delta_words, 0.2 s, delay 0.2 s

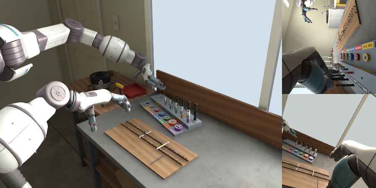R -145 507 857, 27 92 29, 83 -38 42, 119, tips 21 -14 152, 30 130 154, 6 130 154. L 94 654 1421, 79 54 -30, 21 23 95, 0, tips 21 -47 152, 25 -68 155, 9 -56 79. Base. Camera 790, -2 44 90, 100 5 0

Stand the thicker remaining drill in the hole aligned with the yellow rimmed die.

R right 0t500500500i500500500m500500500 L right 19 down 32 away 30 tipaway 2 ccw 11 tipright 5t502488496i502513495m500500500 B500500500
